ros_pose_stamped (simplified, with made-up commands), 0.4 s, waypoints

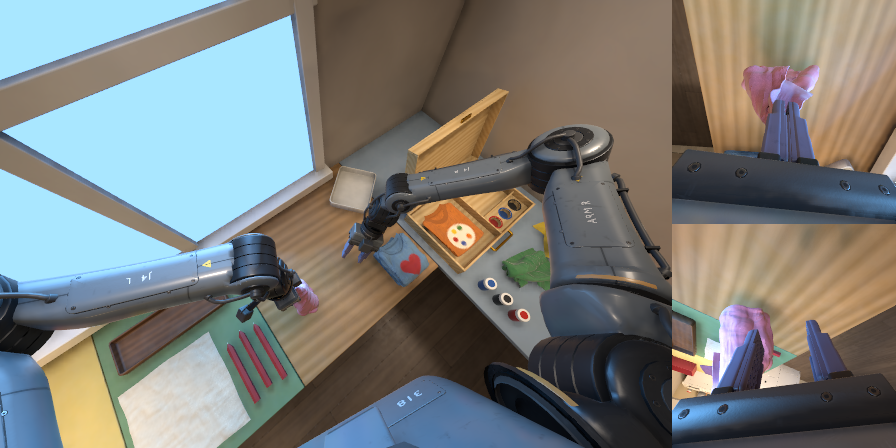R 371 -158 194, -16 47 -87, -59 -75 -30, 47. L 333 62 280, 0 0 -100, 99 13 0, 2. Base. Head -25 67. Camera 213 -25 916, 36 -17 -92, -42 -91 0
right_pose: {position: {x: 0.3713, y: -0.1580, z: 0.1944}, orientation: {x: -0.923, y: 0.286, z: 0.152, w: 0.207}}
right_gripper: {position: 0.0469}
left_pose: {position: {x: 0.3325, y: 0.0616, z: 0.2800}, orientation: {x: -0.658, y: -0.753, z: 0.000, w: 0.001}}
left_gripper: {position: 0.0022}
base: {forward: 0.0000, left: 0.0000, turn_left: 0.000}
head: {pan: -0.429, tilt: 1.162}

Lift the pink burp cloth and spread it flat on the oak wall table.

right_pose: {position: {x: 0.3718, y: -0.1513, z: 0.1685}, orientation: {x: -0.864, y: 0.409, z: 0.198, w: 0.220}}
left_pose: {position: {x: 0.3328, y: 0.0619, z: 0.2806}, orientation: {x: -0.657, y: -0.754, z: 0.001, w: 0.002}}
left_gripper: {position: 0.0000}
base: {forward: 0.0000, left: -0.0001, turn_left: 0.000}
